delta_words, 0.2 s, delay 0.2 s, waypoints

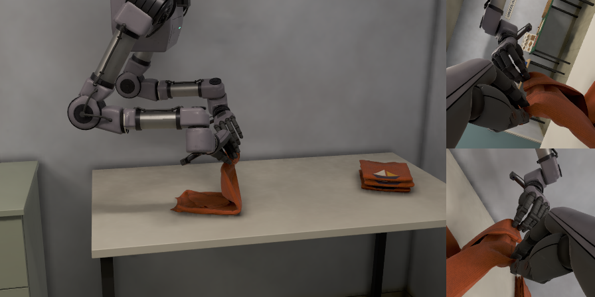R 19 541 1717, 54 74 40, -9 -43 90, 0, tips 15 42 125, 21 54 126, 5 53 127, -11 47 122, -28 48 109. L 33 541 1868, 46 74 -50, 25 43 87, 0, tips 14 -45 124, 22 -59 127, 5 -60 125, -11 -51 122, -29 -52 109. Base. Camera 730, 0 28 96, 100 -1 0

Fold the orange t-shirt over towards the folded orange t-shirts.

R left 47 down 22 away 5 tipnear 1 tipright 1t504532483i499480491m500489494r499501500l500501500 L left 46 down 23 away 4 tipaway 0t505470484i498522491m500509496r500499500l500499500 B500500500
